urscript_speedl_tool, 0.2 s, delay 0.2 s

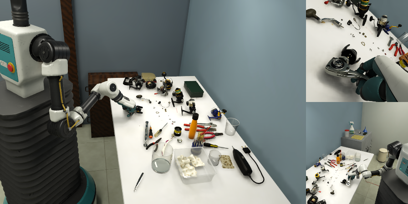R -77 857 1227, 4 100 1, 96 -4 29, 0, tips 17 65 112, 24 63 125, 5 44 119, -10 43 56, -22 42 51. Camera 877, 4 53 85, 100 -8 0

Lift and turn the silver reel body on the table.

speedl(in_tool([-0.001, 0.015, 0.005, 0.00, 0.00, 0.00]), a=5)
rq_move(255)
set_thumb([0.000, 0.000, 0.000])
set_index([0.000, 0.000, 0.000])
set_middle([0.000, 0.000, 0.000])
set_ring([0.000, 0.000, 0.000])
set_little([0.000, 0.000, 0.000])
